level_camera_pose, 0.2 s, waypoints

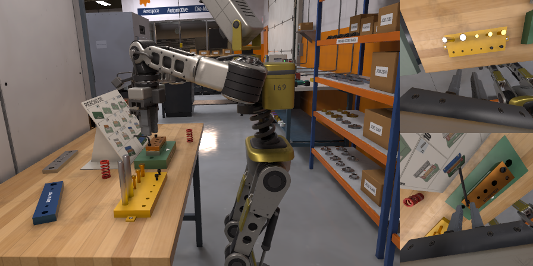R -225 287 1172, -1 100 0, 61 0 79, 18. L -145 200 822, 0 100 0, 41 0 91, 23. Base. Camera 1283, -1 25 97, 100 4 0
R444572543499600500561500579018 L464550455500600500541500591023 B500500500

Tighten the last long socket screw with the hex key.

R445572543500600500565500576018
